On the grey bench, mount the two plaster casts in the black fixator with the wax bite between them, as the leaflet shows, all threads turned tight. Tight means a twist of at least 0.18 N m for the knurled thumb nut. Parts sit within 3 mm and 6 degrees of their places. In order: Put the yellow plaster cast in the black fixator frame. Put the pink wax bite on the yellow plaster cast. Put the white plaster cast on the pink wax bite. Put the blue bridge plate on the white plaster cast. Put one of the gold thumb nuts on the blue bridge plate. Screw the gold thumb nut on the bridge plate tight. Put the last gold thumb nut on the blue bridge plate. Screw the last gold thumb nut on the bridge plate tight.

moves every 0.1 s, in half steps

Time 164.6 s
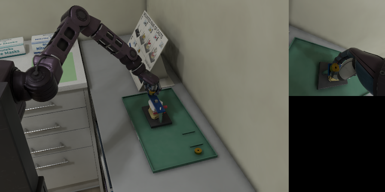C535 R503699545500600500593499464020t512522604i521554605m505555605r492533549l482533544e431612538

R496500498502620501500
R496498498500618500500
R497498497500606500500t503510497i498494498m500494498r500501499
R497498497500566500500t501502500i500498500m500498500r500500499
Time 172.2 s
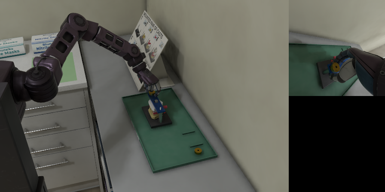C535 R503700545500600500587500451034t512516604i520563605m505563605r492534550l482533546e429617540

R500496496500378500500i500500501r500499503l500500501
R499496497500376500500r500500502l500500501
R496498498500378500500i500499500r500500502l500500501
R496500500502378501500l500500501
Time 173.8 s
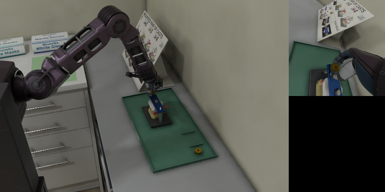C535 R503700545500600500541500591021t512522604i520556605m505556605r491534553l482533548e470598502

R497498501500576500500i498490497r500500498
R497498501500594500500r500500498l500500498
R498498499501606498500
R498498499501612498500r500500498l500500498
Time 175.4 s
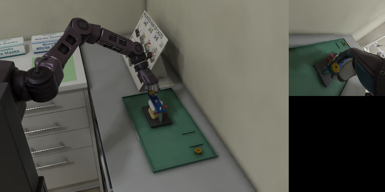C535 R503700545500600500570500428027t511519604i520559605m506559605r492534548l481534544e430622541

R499496497500376500500t501496500m500505500r500499503l501498502
R502498495498378499500t501499500i500502500r500500505l501499504
R500498496498376499500m499500500
R497498497500378500500m500499500
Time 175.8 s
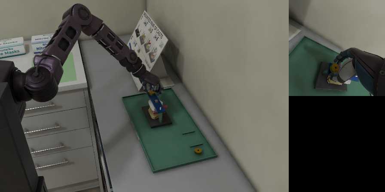C535 R504700545500600499600500503034t512516604i520563605m505564605r492533553l482532548e436606534

R496498500502378501500t500504501i500495500m500495500r500500503l500500502
R496500500502376501500m500495500
R496500498502384501500t500504500i500495500m500495500e635478368
R495500498502420501500t500505500i500495500m500495500
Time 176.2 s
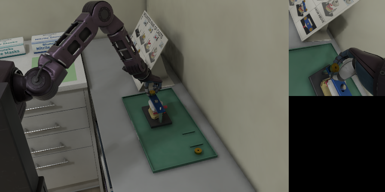C535 R503700545501600499567500574026t513519605i520558605m505558605r492533556l482532550e460597515

Rt500501500i500495500m500495500
Ri500499500m500495500
Rt500504499i499497499m500498499
Rt501511497i499495498m500496498r500500498l500501499
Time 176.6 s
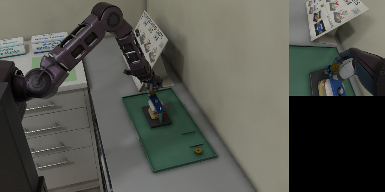C535 R503700545501600500555500584024t512520605i520557606m505556606r492533556l482532550e465597509

R499498497500520500500t502517495i499492498m500493497l501500498e478504530
R498498499500556500500t502517495m500492497r500500497
R497498501500586500500i499491498m500491497l501500498
R497498501501600498500r500500498l500500498
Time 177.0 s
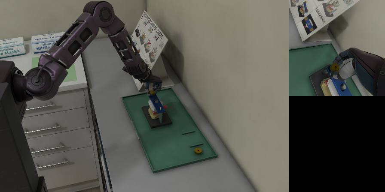C535 R503700545500600499573500569021t513522604i520556605m505556605r492533553l483533548e454598520

R498498499501602498500r500500498l500500498
R498498499501602498500m499492497r500500498l500500498
R498498499500602500500
R498498499500602500500r500500498l500501498
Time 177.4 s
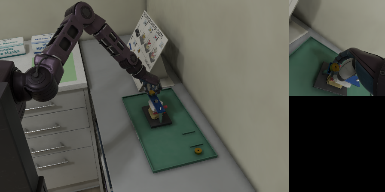C535 R503700545500600500600500498021t512522604i521555605m505555605r492533551l482533545e435607535

R498498499500602500500e452574540
R498498499501600498500
R498498499500600500500r500501498l500501499
R498498499500600500500
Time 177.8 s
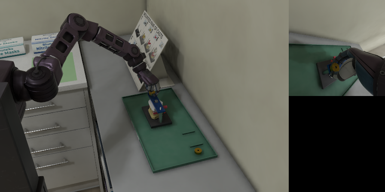C535 R503700545500600500576500435020t512523604i521555605m505556605r492533549l482534544e429621541

R498498499500582500500t501508498i499496499m500496498r500500499
R496498498500544500500t500499500i500499500m500499500r500499501l500499501
R497498497500488500500t500497500i500502500m500502500
R497498497500432500500t501496500i500504500m500503500
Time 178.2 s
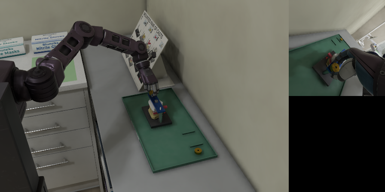C535 R503700545500600500552500414023t511521604i521556606m505557605r492533549l482534544e433626541

R498498499500396500500t501494500i500507500m500506500r500500501l500500501
R499498497500380500500t501496500i499507500m500506500r500500503l500500501
R502498496498376499500i499504500m501505500l500500503
R500498496498378499500i499500500m501501500r499501504l500500503
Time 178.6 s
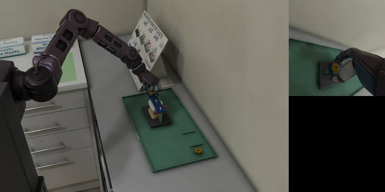C535 R503700545500600500596500472035t512516604i520564606m505563605r492533551l482533546e430612538

R497498497498378499500t500506500i500494500m500495500r499501504l500499505
R495498498500378500500t500505500m500495500
R494500499502400501500i500494500m500495500r500500502
R494500499502444501500t500499500i500494500m500495500
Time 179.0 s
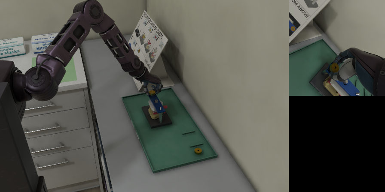C535 R503700545501600499588500547026t513520604i520558606m505559605r491534555l482532550e449599525

R496500500502480501500i500494500m500495500
Ri500499500m500495500
Rt500501500i500497499m500499499
Rt501508499i499494498m500497498r500500499l501501499
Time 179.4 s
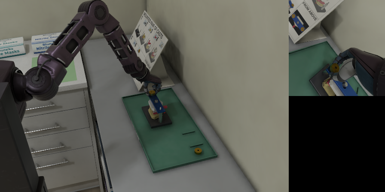C535 R503700545501600500584500554025t513518604i520556606m505556606r492534556l482532550e452599522

Rt501514497i499491497m500494497r500500497l501500498
Rt501516496i498490497m500492497
R496498498500514500500t502522493i498486496m499488496l501500498
R496498498500534500500t503523492i498486495m499488495r500500498l501500498
